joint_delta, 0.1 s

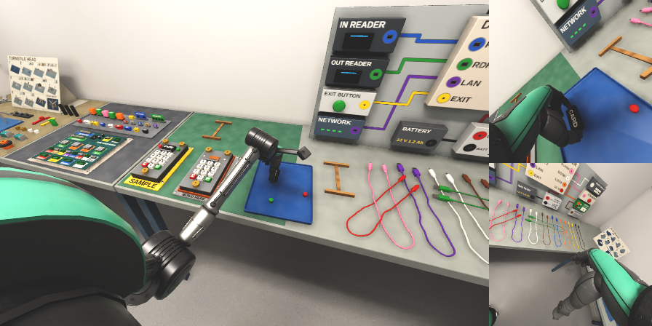R joints 118 106 -67 134 -89 103 -137, 289 -398 362, -1 1 -100, 94 -34 -1, 96, tips 15 -12 123, 21 106 124, 4 106 125, -13 107 122, -28 104 102. L joints 24 14 -8 99 4 -81 21, 567 243 42, 4 -1 -100, -98 -21 -3, 31, tips 15 -13 124, 15 -75 125, 6 -44 69, -10 -40 62, -21 -40 56. Torso joints 321. Base. Camera 97 47 505, 64 43 -64, 54 -84 -3

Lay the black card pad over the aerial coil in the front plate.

L531497516529458419549485t501484498i501515498m500500497r500500497l500501499 B500500500
